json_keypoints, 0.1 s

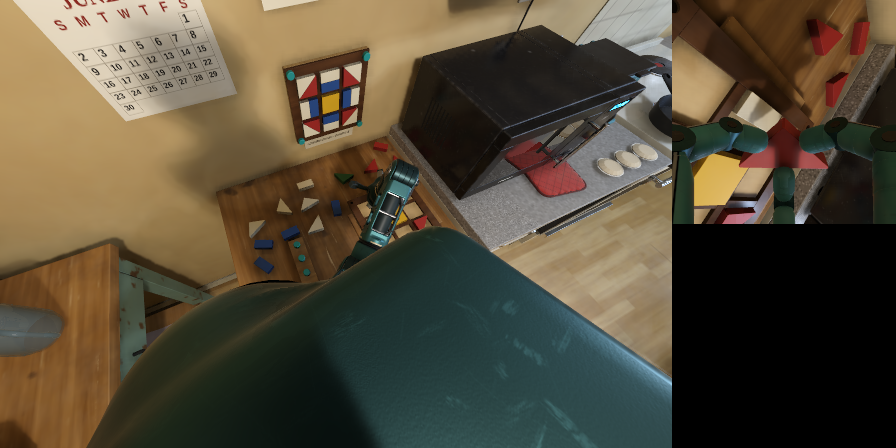R 277 -501 87, 22 -63 -75, -20 -78 59, 30, tips 0 -23 136, 20 11 136, -20 12 136. Base. Head -46 62. Camera 74 -46 742, 32 -33 -89, -72 -69 0
{"arm": {"points": [250.6, -426.2, 176.2, 282.3, -481.9, 71.7, 272.1, -520.9, 101.4], "thumb": [0.0, -23.5, 136.2], "index": [19.9, 11.5, 136.4], "middle": [-20.5, 11.8, 136.1]}, "base": [0.0, 0.0, 0.000], "head": [-0.805, 1.089]}

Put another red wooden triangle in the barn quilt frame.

{"arm": {"points": [245.7, -423.8, 181.4, 278.4, -474.6, 76.2, 261.6, -502.5, 90.5], "thumb": [0.0, -9.2, 126.6], "index": [-0.1, 0.5, 120.4], "middle": [-0.8, 0.2, 121.5]}}
